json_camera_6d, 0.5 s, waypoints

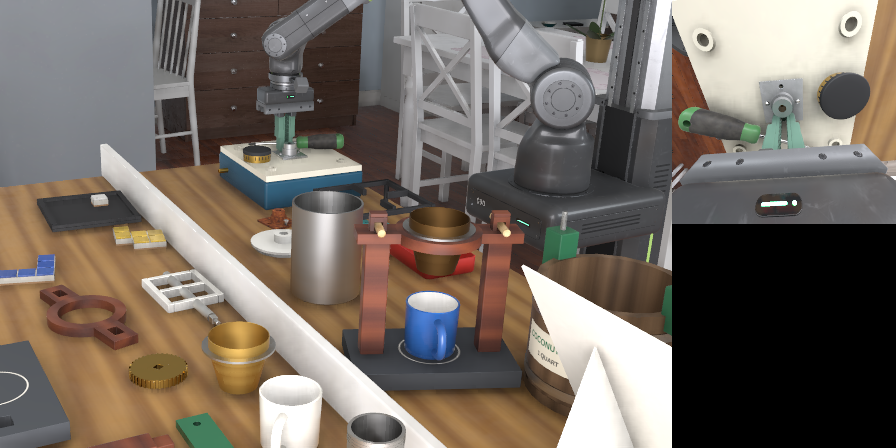R -109 -168 1996, -4 94 34, -88 13 -46, 8. Base. Camera 1403, 4 -94 -34
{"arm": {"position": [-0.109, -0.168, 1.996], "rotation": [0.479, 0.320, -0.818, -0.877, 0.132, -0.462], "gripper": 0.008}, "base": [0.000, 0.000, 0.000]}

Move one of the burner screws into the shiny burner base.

{"arm": {"position": [-0.109, -0.168, 1.996], "rotation": [0.479, 0.319, -0.818, -0.877, 0.132, -0.462], "gripper": 0.020}, "base": [0.000, 0.000, 0.000]}
